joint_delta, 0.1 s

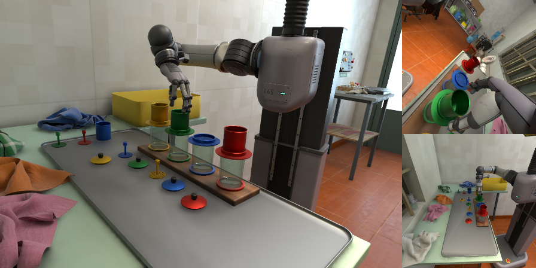R joints 123 93 68 132 -66 -67 -32, 350 -186 174, 0 0 -100, 36 93 0, 69, tips 12 -2 105, 20 80 106, 5 79 105, -9 34 50. Torso joints 753. Base. Camera 910 288 327, -78 -55 -30, -59 81 6

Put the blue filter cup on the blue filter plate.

R538525537428555398443508t500496500i500504500m500505500r500500504 B500500500
